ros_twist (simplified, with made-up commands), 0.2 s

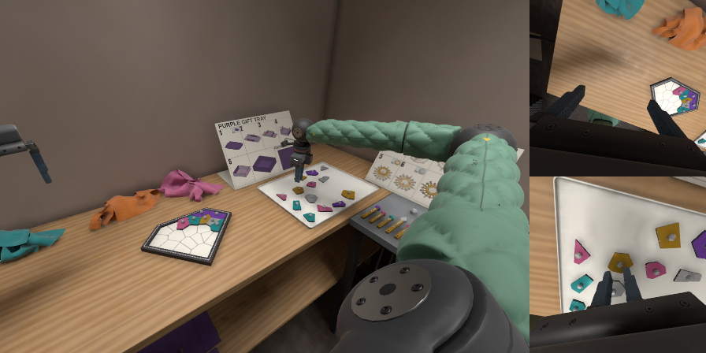R 579 -788 72, 0 1 -100, 24 -97 -1, 20. L 788 -10 295, 0 0 -100, 0 -100 0, 110. Base. Camera 122 -73 551, 59 -64 -49, -74 -68 0

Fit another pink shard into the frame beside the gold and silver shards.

right_twist: {linear: {x: -0.045, y: -0.222, z: -0.030}, angular: {x: 0.04, y: 0.00, z: 0.04}}
right_gripper: {position: 0.020}
left_twist: {linear: {x: 0.000, y: 0.000, z: 0.000}, angular: {x: 0.00, y: 0.00, z: 0.00}}
left_gripper: {position: 0.110}
cmd_vel: {linear: {x: 0.000, y: 0.000}, angular: {z: 0.00}}
